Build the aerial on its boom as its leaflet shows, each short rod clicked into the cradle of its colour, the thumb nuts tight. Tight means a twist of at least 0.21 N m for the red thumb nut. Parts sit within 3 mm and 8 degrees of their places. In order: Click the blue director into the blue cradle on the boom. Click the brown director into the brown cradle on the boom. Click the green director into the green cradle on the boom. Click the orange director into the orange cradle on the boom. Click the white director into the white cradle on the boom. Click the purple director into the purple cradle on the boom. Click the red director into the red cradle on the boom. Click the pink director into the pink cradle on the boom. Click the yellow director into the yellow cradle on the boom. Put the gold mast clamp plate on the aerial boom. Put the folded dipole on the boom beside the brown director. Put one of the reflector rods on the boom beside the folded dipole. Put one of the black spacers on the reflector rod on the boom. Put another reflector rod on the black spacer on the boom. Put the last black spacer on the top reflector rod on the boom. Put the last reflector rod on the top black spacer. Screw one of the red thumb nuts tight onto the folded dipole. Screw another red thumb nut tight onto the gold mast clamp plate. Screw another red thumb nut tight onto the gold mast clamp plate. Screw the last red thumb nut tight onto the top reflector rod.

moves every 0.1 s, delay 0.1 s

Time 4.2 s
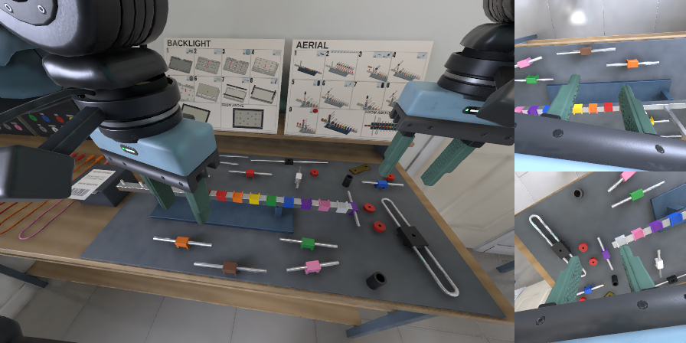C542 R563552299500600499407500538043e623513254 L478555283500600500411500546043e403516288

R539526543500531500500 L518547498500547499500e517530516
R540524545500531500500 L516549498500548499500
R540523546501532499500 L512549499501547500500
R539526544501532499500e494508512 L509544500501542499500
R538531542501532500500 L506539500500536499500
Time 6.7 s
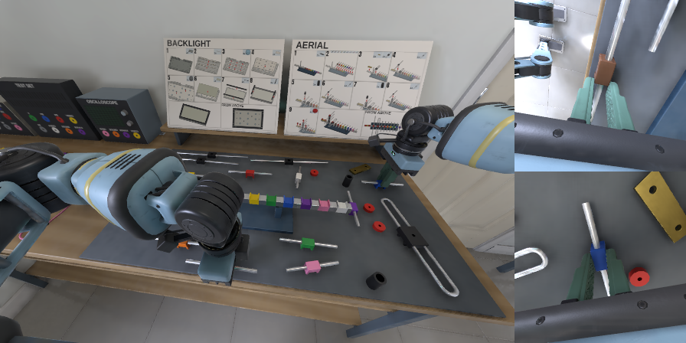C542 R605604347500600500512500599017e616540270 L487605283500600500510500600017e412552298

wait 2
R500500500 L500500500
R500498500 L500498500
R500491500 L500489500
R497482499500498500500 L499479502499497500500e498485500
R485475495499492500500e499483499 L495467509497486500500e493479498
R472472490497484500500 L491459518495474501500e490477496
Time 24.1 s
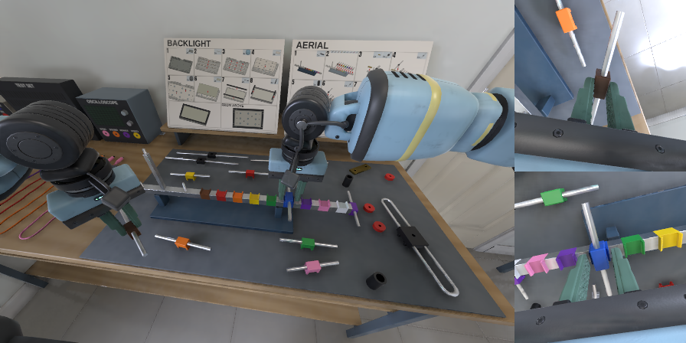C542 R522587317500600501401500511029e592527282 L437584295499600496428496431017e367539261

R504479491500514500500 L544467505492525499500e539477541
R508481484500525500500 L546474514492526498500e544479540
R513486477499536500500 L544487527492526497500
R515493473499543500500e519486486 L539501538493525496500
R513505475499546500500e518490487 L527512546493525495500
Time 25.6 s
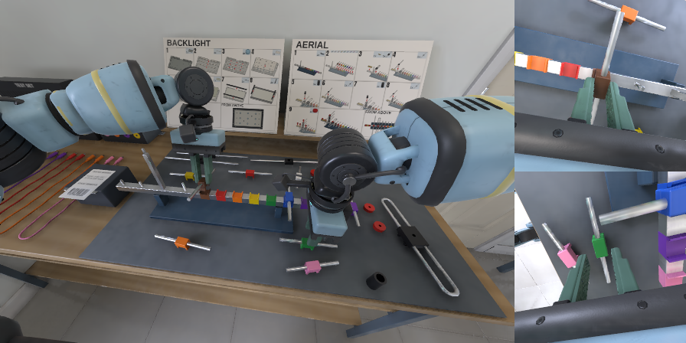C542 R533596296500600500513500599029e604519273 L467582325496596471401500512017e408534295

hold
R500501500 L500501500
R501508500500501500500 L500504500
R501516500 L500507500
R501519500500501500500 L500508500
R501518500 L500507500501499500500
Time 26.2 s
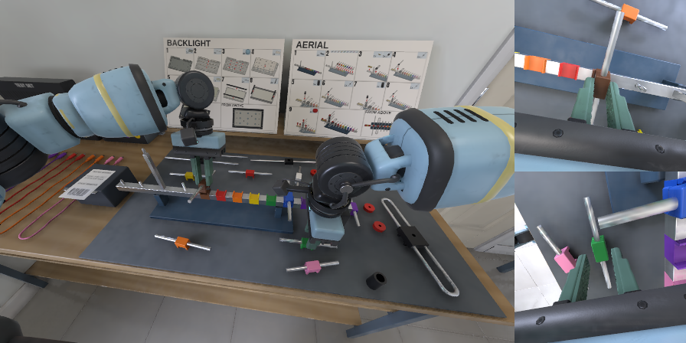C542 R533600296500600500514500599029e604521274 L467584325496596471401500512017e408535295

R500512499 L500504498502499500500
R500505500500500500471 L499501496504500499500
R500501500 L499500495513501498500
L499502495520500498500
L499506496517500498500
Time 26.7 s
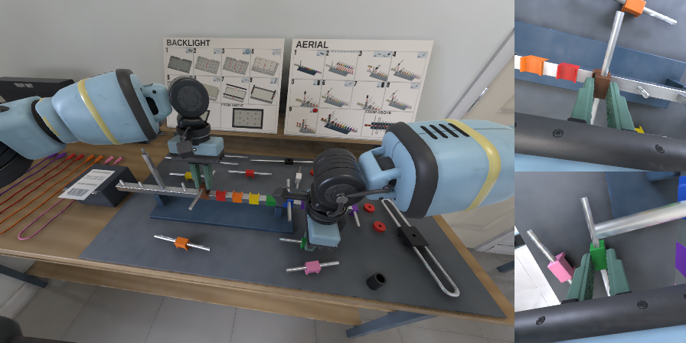C542 R534605296500600500514500599017e604524275 L467586324498599486401500511017e403535293

L500511498510500498500
R500499500 L500515499504500499500
R500498500 L500516499
R500492500 L500516499
R500486501 L500515499
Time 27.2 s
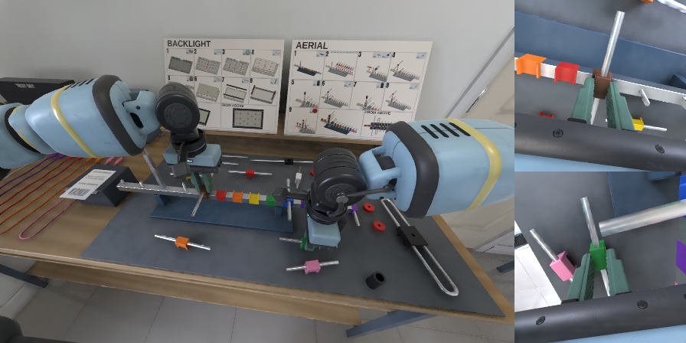C542 R534604296500600500514500599017e604524276 L467588324501600502401500511017e397536291

R500483502 L499507499e500498500
R500484502 L499499499
R500490501 L500497498
hold
L500497499
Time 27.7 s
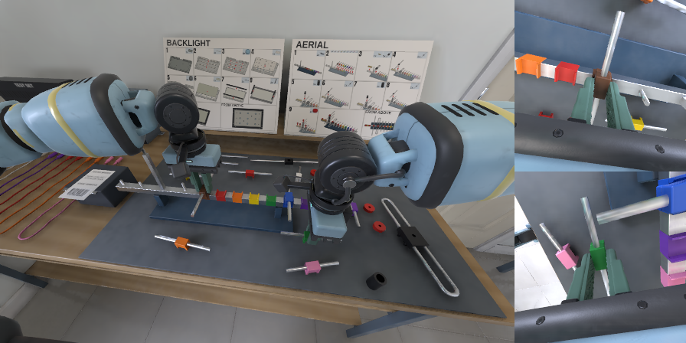C542 R534597296500600500515500599017e605521274 L467588324501600501401500511017e397535290

hold
L500500499500500500500
hold
hold
hold
L500500500500500500500
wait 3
R500498500 L500500500500500500512
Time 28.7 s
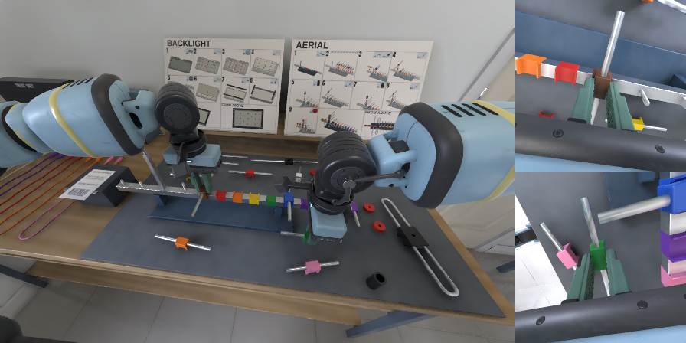C542 R534597296500600500515500599017e605521274 L467588324501600502401500511017e397535290

R500492500
R498486499
R491486493500501500500
R485489488501504500500 L500498500
R487483493503513500500 L499489499499501500500
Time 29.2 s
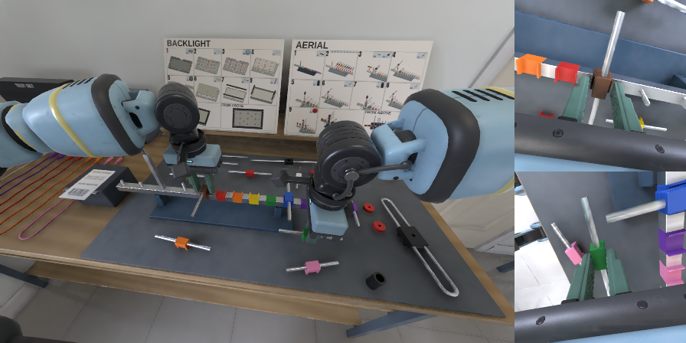C542 R530591293501600500517499599017e603517274 L467587324501600501401500511029e397535290

R492472500504524501500 L498480496499504501500
R494463506506535502500e494471488 L496478488500515501500
R492460511508542502500e490469488 L493481480500527500500
R485466518509544503500e485483498 L487486472500538500500
R479478526509545505500e479489504 L485493468500545500500
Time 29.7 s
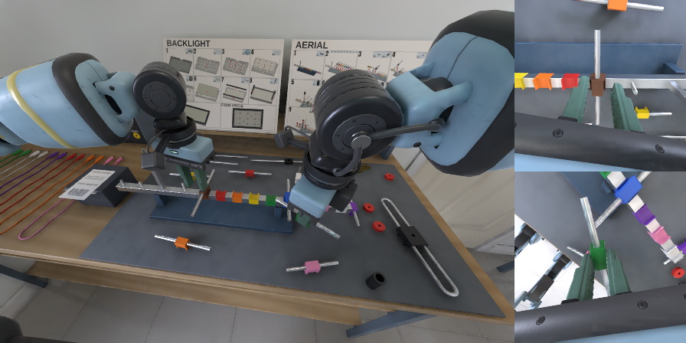C542 R526574296501599511568491573017e599506270 L465578317501600501408500540029e395532288

R475494533509546507500e470491508 L487503468500547501500
R473506536509544508500e465494510 L488511470500548501500
R476517530508539509500e469500511 L490520475500548500500
R482522523508532508500e476503509 L492528480499547500500
R490523515505519505500 L493529484500543501500
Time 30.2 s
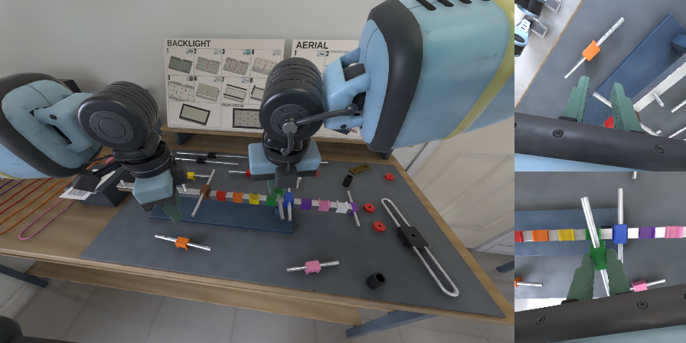C542 R513576313503597526600497501017e584503274 L458584301501600501475500597029e385536281

R496519509502508503500 L495527487500537501500
R500510504 L497522491500524500500
R500503501 L498516496500512500500
L499509499
hold
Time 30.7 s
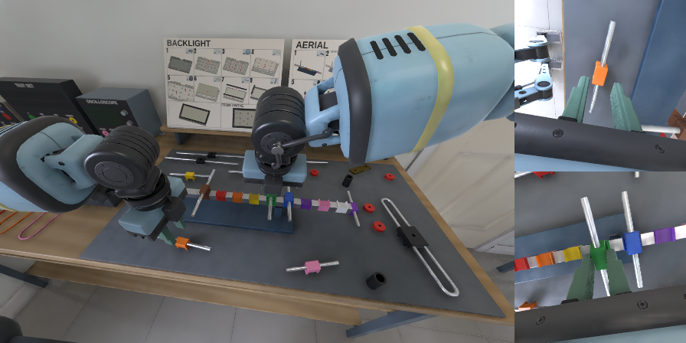C542 R511582316503596529599501488017e580506277 L456596296500600500523500597029e381544279

hold
hold
R501504499 L502508499e501499501
R502508499500500499500 L502516499
R501509500 L501520500
R500507501 L501519500
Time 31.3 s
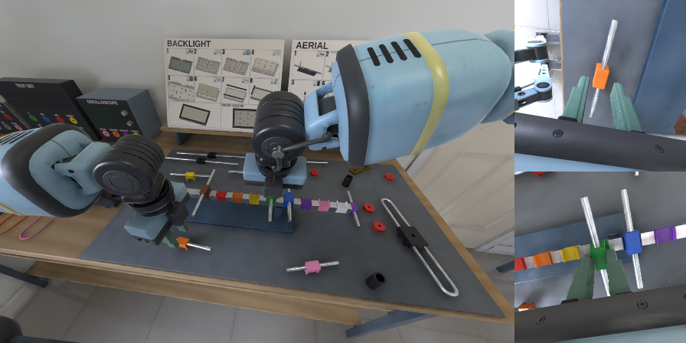C542 R511584316504596529599500488017e579507277 L456601296500600500522500597029e381546279

R500504502499500500500 L500512500
R501501503496501501500 L500505500500499500471
R501501505487501502500
R501502505479500502500
R500507504482499502500
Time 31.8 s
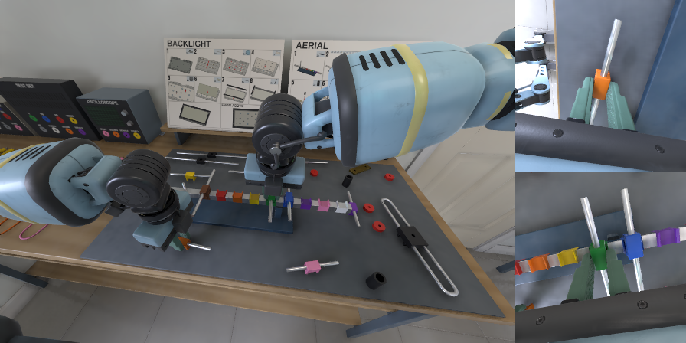C542 R512586317503598519599500488017e580510279 L456605296500600500522500598017e382547280

R500513502490499502500
R500515501496500501500
R501516501 L500498500
R501517501 L500493501
R501516501 L500487502
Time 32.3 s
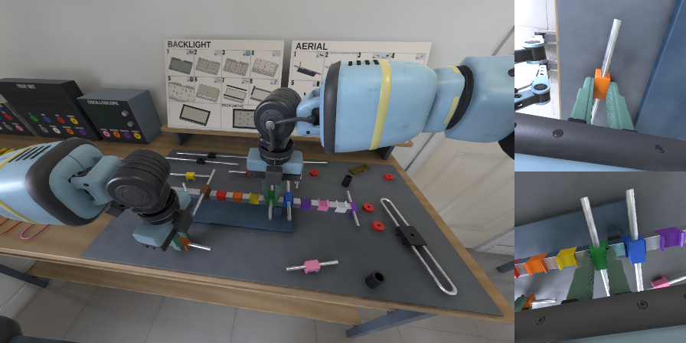C542 R511588319500600501599500488017e579517283 L456604296500600500522500598017e381547280

R501508501 L500483502
R501500501 L500484502
R501498501 L500490502
hold
hold
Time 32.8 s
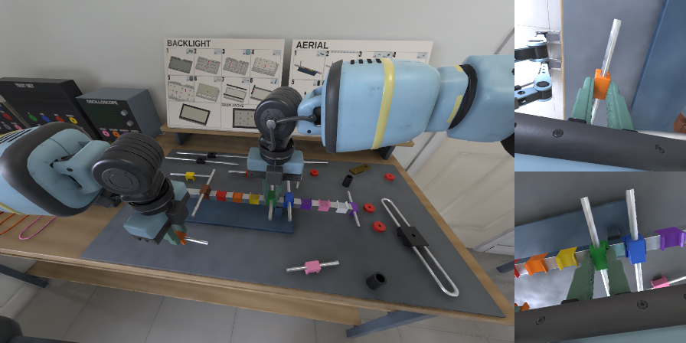C542 R512588318500600500599500488017e579517282 L457597296500600500522500598017e382544279

hold
R500500500
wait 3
R500500500500500500512 L500492500500501500500
L501481500501504500500
L503470502503513500500
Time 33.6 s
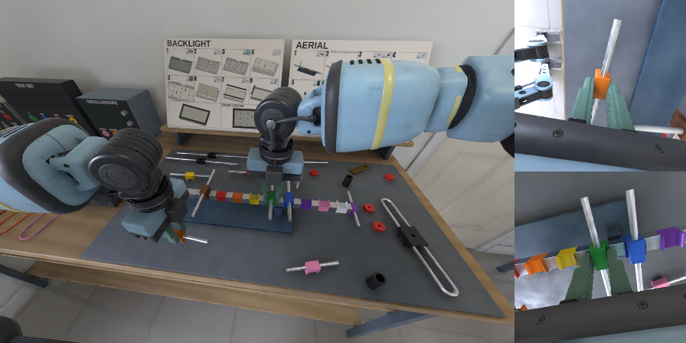C542 R511588318500600501599500488027e579517282 L457595296500600500523500597017e382543280

R501499500 L506461505505524500500
R501491501 L512456509507534501500
R503482504499501500500 L519456513508541503500e518478512
R512478516499502500500 L529468520509544504500e528482518
R523479530500503500500 L539483527510544505500e537490523
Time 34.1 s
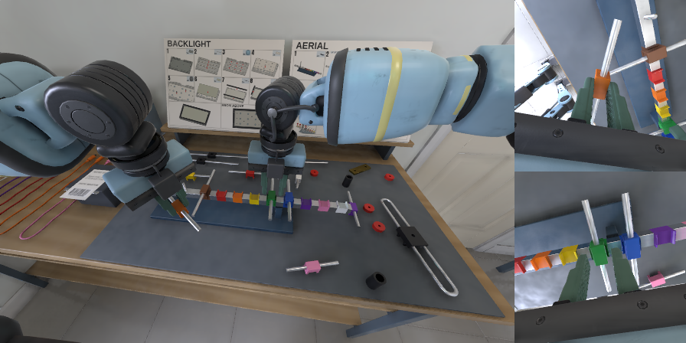C542 R513583320500600500599500487029e579516282 L464573301501599512573491568017e387534283

R531486541500505500500 L545499531510543507500e539496524
R534494547500505500500 L546510531510542507500
R534509546500505500500 L539518525509536507500
R531523543500506499500 L528522519507528506500
R526534537501506499500 L516521513505517503500
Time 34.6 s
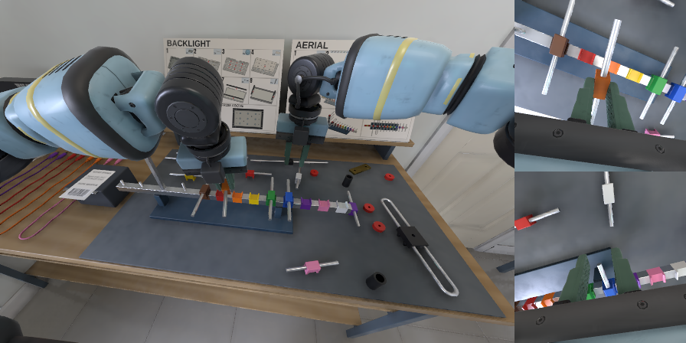C542 R530580342499600499598500478029e580519283 L485576316502596526600498499017e407533294

R520539529501504500500 L506518508502507501500
R513533518501503500500 L502511503
R506523508
R502512503
hold
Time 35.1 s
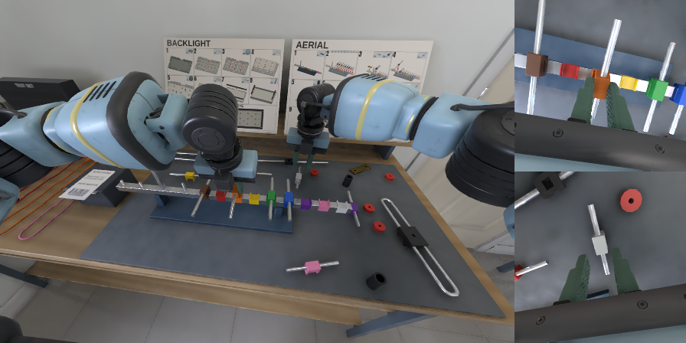C542 R538596353500600500596500473029e577532287 L489582319503596528599500488017e410537296

hold
hold
R500508500 L500504500
R500516500 L500508500
R500519500 L500509500
R500517500 L500507501
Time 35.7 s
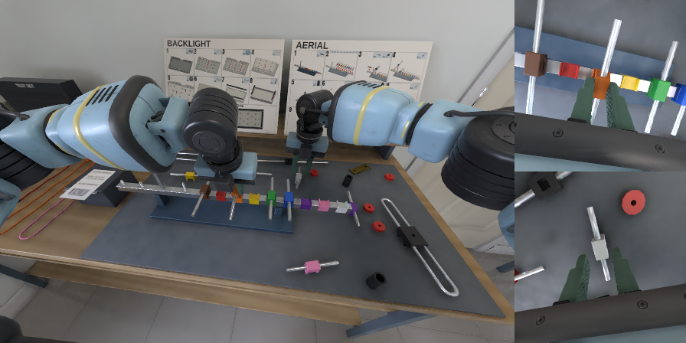C542 R538600353500600500596500473029e577535287 L488584319503596528599500488017e410538297

R500512500 L500504502499500500500
R500505500500500500471 L500502504496500500500
L501502505487500502500
L501503505480500502500
L501507504482500502500e512503504
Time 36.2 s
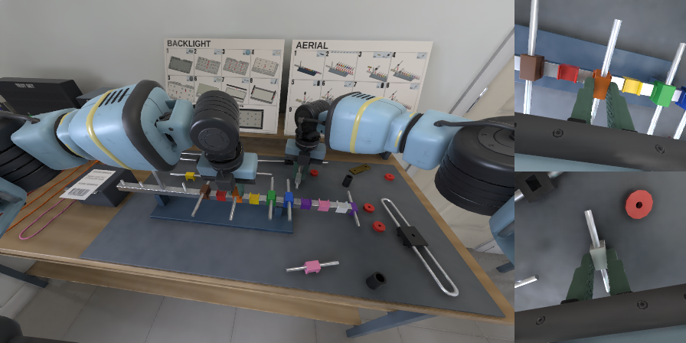C542 R538604354500600500596500473017e577537288 L489586320502599514599500488017e414540298

L500512502489500501500
L500514501
R500498500 L500517501
R500493501 L500517501
R500487502 L500516501
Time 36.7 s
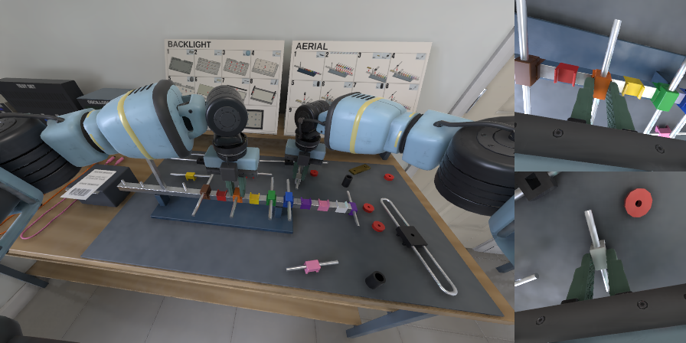C542 R538604354500600501596500473017e577536288 L489588322501600500599499489017e416541299

R500484502 L500508501
R500484502 L500500501
R500490502 L500498501
L500498501499500500500
hold
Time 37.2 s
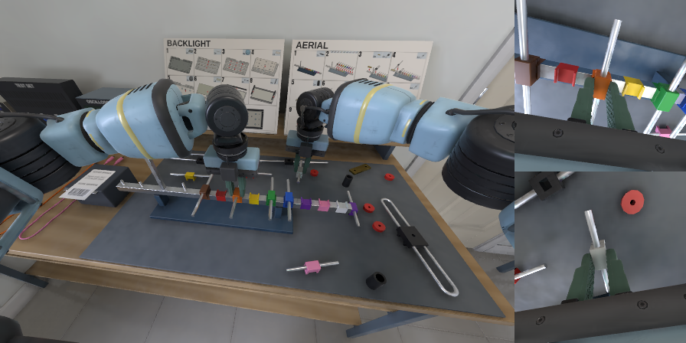C542 R538597354500600500596500473017e577533287 L489588321500600500599500489017e416541299

hold
hold
hold
L500500500500500500500
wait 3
R501491498 L500500500500500500512
R502480495
R506470486503498499500
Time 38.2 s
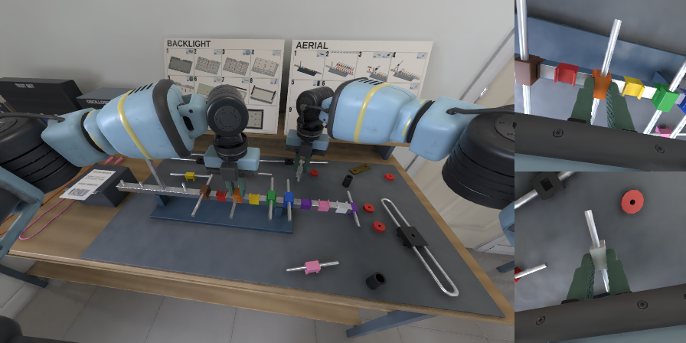C542 R538596353500600500596500473017e577532287 L489588321500600500599500489017e416541299

R509466475506496499500
R513467467508496499500 L500495500
R516475461508496499500 L500487501
R517482457508496498500 L500483504500497500500
R519491452508495498500 L502483513499487500500
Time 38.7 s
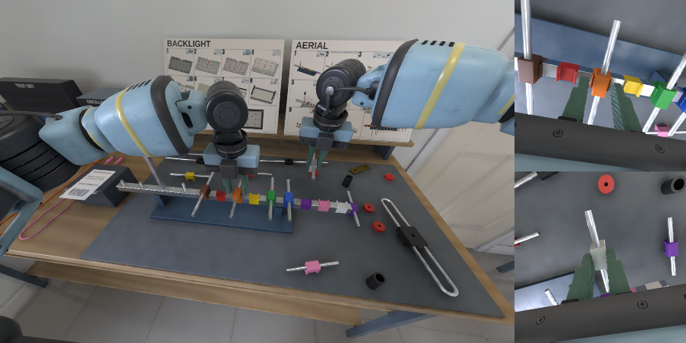C542 R543579339501599512598501478017e596518277 L489585321500600500599500489029e416540299

R520499449508495498500e542487465 L504483522499478500500
R520504451507496498500e536491467 L506486533500467500500
R517507456506496498500e532501472 L507491542500458500500
R511511473504497499500e521509485 L508500545500455500500
R506514491502499499500 L508508544500454501500
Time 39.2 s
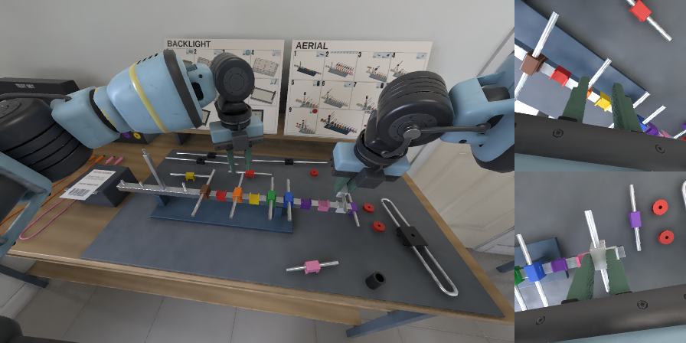C542 R554579312503596528599500488017e620514259 L491577338501600499589500545029e427535301

R502510500 L507519540500453501500
R500504501 L505530534500454500500e525511502
L504532527501459500500
L504530521501465500500
L503525513501477500500
